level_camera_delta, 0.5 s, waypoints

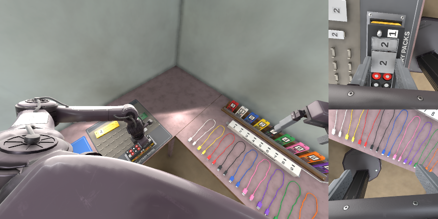R 429 353 156, 0 100 0, 94 0 -34, 110. L -138 714 259, 0 100 0, 67 0 -74, 40. Base. Head 20 54. Camera 1609, 0 82 58, 100 0 0

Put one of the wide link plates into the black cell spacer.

R500500499500500500500 L499503500500500500494 B500500500
